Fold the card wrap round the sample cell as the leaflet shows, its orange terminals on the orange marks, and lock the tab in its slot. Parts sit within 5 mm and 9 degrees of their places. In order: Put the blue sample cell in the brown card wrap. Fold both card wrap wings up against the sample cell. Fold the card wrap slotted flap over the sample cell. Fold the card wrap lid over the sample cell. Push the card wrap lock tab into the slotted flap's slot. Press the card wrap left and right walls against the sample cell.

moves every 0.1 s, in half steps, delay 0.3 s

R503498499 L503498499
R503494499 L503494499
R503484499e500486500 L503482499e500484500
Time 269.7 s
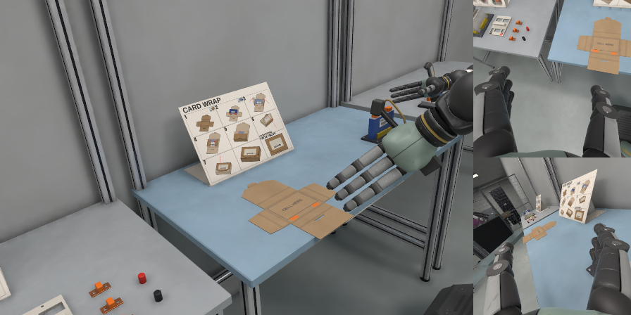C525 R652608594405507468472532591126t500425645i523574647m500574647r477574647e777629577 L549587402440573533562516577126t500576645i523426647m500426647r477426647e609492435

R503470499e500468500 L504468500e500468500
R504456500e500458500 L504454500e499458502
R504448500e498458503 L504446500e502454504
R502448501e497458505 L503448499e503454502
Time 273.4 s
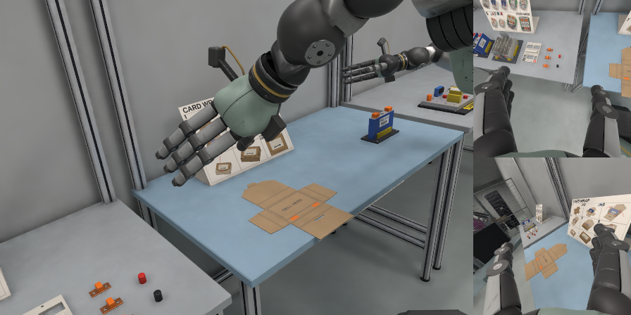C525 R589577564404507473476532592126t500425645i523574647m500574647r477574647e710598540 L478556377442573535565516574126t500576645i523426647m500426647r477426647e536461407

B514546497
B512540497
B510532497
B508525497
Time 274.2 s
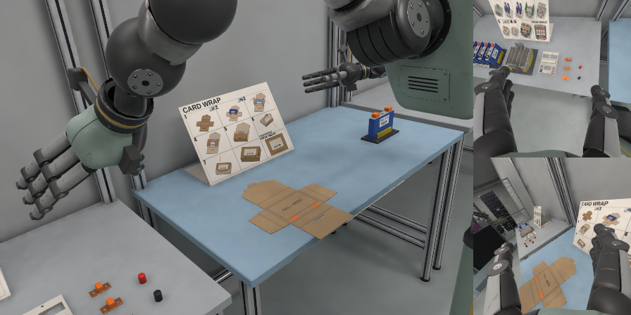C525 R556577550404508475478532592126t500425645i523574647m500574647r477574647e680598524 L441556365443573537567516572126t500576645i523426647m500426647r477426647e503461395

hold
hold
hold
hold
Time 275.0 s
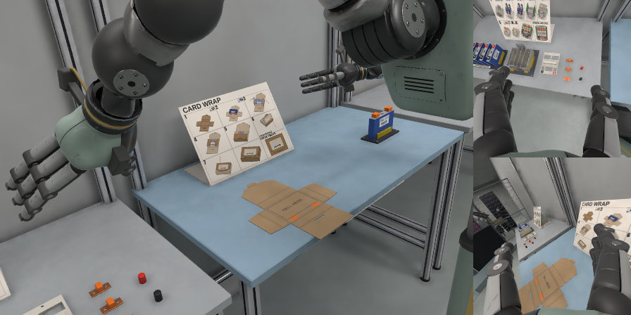C525 R555577550404507475478532592126t500425645i523574647m500574647r477574647e679598524 L440556365443573537567516572126t500576645i523426647m500426647r477426647e502461394

Rt500498499i500502499m500502499r500502499
Rt500491495i500509496m500509496r500509496
Rt500481488i500519489m500519489r500519489
Rt500476482i500524484m500524484r500524484
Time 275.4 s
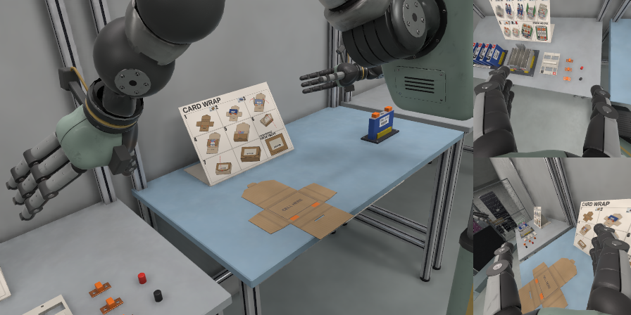C525 R555577550404507475478532592126t500425645i523574647m500574647r477574647e679598524 L440556365443573537567516572126t500576645i523426647m500426647r477426647e502461394

Rt500480483i500521485m500521485r500521485
Rt500487488
hold
hold
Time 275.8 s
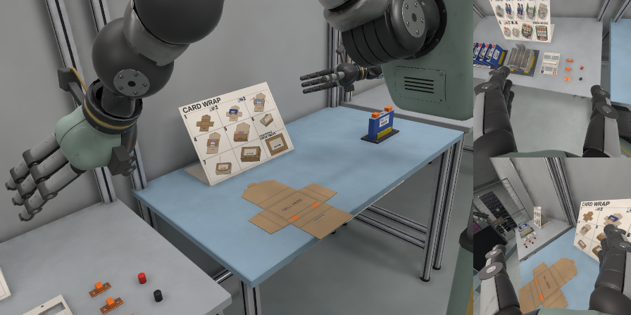C525 R555577550404507475478532592126t500411637i523590638m500590638r477590638e679598524 L440556365443573537567516572126t500576645i523426647m500426647r477426647e502461394

hold
R513504506501504498500t500503503i500496503m500496503r500496503
R529512514501510498500t500501501i500499501m500499501r500499501
R549522524504518498500t500508507i500495504m500495504r500495504
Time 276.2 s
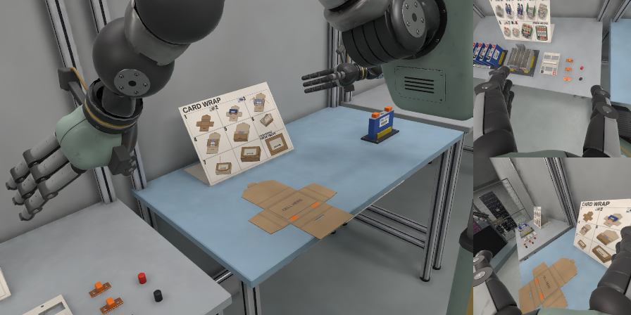C525 R555577550404507475478532592126t500399625i523602629m500602629r477602629e679598524 L440556365443573537567516572126t500576645i523426647m500426647r477426647e502461394

R565532532506526494500t500502501i500497501m500497501r500497501
R581544541507532493500t500503502i500499501m500499501r500499501
R591550547508536491500t500511508i500494504m500494504r500494504
R597554549508540491500t500499499i500499500m500499500r500499500
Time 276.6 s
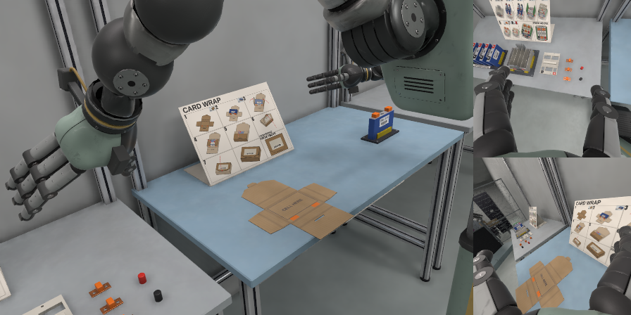C525 R562581554402510485488531595126t500402628i523599631m500599631r477599631e688597516 L440556365443573537567516572126t500576645i523426647m500426647r477426647e502461394

R594554546510540492500t500505504i500495503m500495503r500495503
R594558546510538492500t500496497i500502498m500502498r500502498
R592558545510536492500
R595560545510536492500
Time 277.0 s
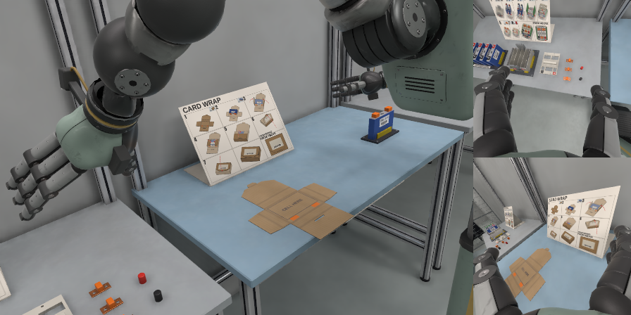C525 R579590563402516509512526596126t500407632i523594634m500594634r477594634e697595502 L440556365443573537567516572126t500576645i523426647m500426647r477426647e502461394

R596562543509534494500
R594560542507532493500
R593560544507530493500t500499500
R593562544508526495500
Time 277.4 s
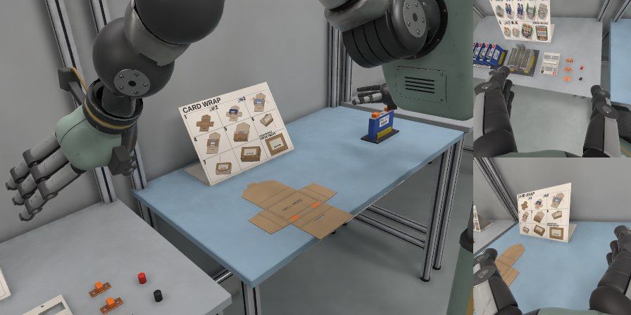C525 R601605575410520539542516589126t500404630i523596633m500596633r477596633e701592478 L440556365443573537567516572126t500576645i523426647m500426647r477426647e502461394

R594562542508524495500
R596560543508522495500
R593558544507518497500
R595560545507518497500
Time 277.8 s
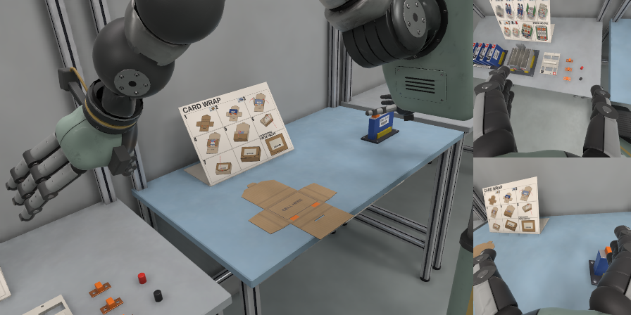C525 R622618585421521558561509579126t500402630i523596633m500596633r477596633e700591471 L440556365443573537567516572126t500576645i523426647m500426647r477426647e502461394

R592556543507516497500
R583550537504514498500
R573544535504512498500
R551530524
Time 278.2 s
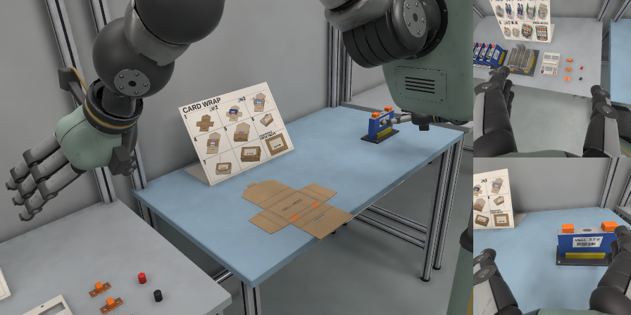C525 R639629593429519568570504571126t500403630i523596633m500596633r477596633e699591472 L440556365443573537567516572126t500576645i523426647m500426647r477426647e502461394

R533518515503504499500
R516508508
hold
hold
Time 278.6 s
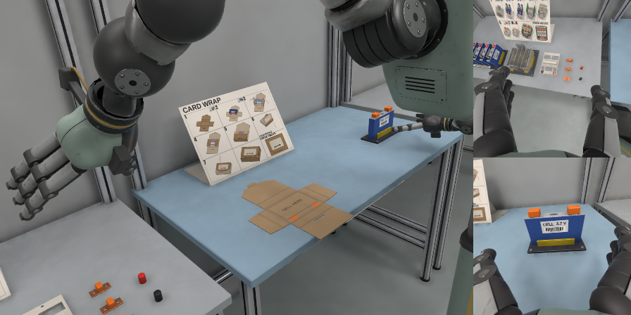C525 R655639601435518574575501566126t500403630i523596633m500596633r477596633e700592478 L440556365443573537567516572126t500576645i523426647m500426647r477426647e502461394

R501500498
hold
hold
hold
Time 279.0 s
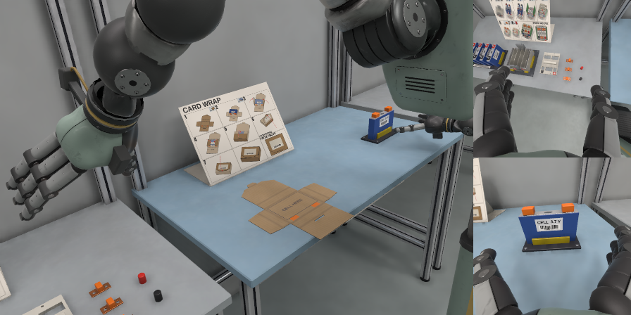C525 R657640602436517575576500565126t500403630i523596633m500596633r477596633e700592479 L440556365443573537567516572126t500576645i523426647m500426647r477426647e502461394

R493504507
R485508516
R472512529
R462516537
R457518544498502499500
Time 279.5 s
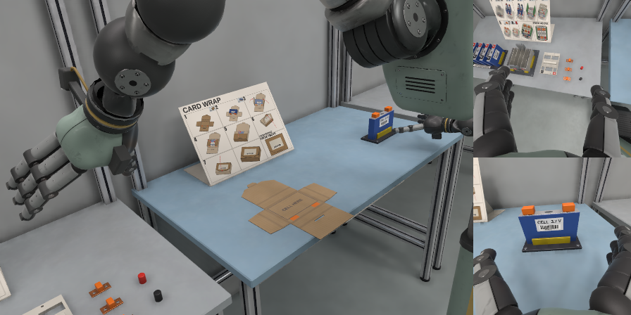C525 R655641603436517575576500565126t500403630i523596633m500596633r477596633e699593480 L440556365443573537567516572126t500576645i523426647m500426647r477426647e502461394

R458518542
R464512537
R470508531
R477504528
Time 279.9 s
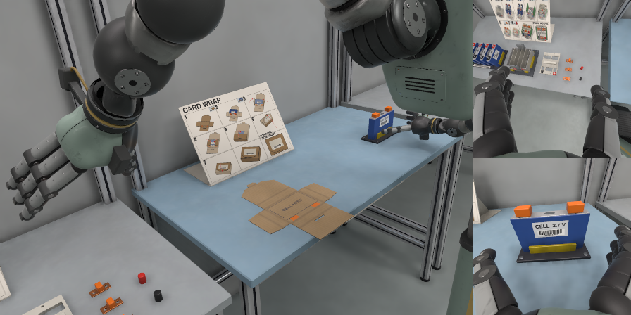C525 R647644611436517575576500565126t500403630i523596633m500596633r477596633e695596487 L440556365443573537567516572126t500576645i523426647m500426647r477426647e502461394

R480502523
R486502517
R492500512
hold
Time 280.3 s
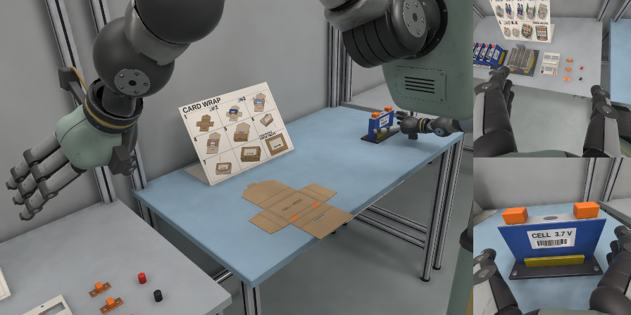C525 R640646618437518575576500564126t500403630i523596633m500596633r477596633e691599494 L440556365443573537567516572126t500576645i523426647m500426647r477426647e502461394

hold
R503500499
hold
Rt500502502i500498501m500498501r500498501
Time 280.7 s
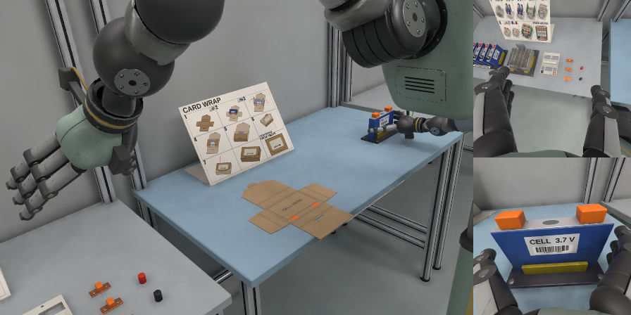C525 R639646620437518575577500564126t500403630i523596633m500596633r477596633e689600496 L440556365443573537567516572126t500576645i523426647m500426647r477426647e502461394

Rt500506505i500494504m500494504r500494504
Rt500509507i500491506m500491506r500491506
Rt500511508i500489507m500489507r500489507
Rt500512508i500489507m500489507r500489507
Rt500512508i500489507m500489507r500489507
Rt500511507i500502499m500496503r500490506
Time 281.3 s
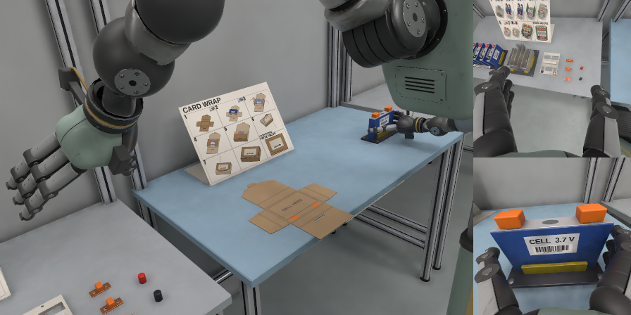C525 R639646620437518575577500564126t500408634i523589637m500589637r477589637e689600497 L440556365443573537567516572126t500576645i523426647m500426647r477426647e502461394

Rt500503502i500499500m500499500r500500499
Rt500515506i500492503m500494502r500495501
Rt500526509i500484507m500486505r500488504
Rt500529509i500483507m500484506r500485506
